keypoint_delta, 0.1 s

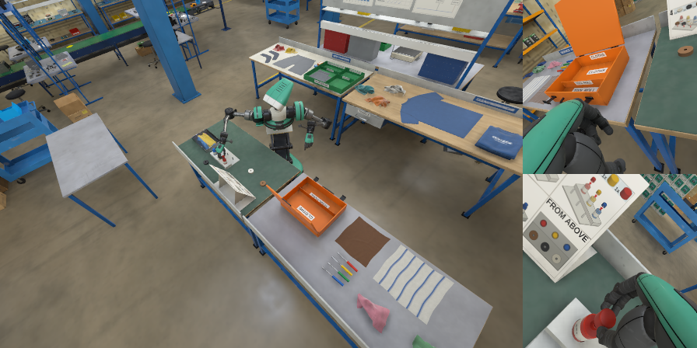R -559 1524 1487, 0 100 0, -59 0 -81, 19, tips 15 29 124, 24 64 125, 6 63 125, -10 43 56, -22 42 51. L 242 1473 1468, -19 98 -7, 13 9 99, 23, tips 15 -21 124, 15 -73 125, 6 -43 74, -10 -40 66, -21 -39 60. Base. Camera 1656, -9 78 62, 99 12 0

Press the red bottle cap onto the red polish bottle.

R499504501490501488508501513t502517495i499490497m500494498r500500500l500500500 L500500500500500496501500504t500500500i500500500m500500500r500500499l500500499 B500500500
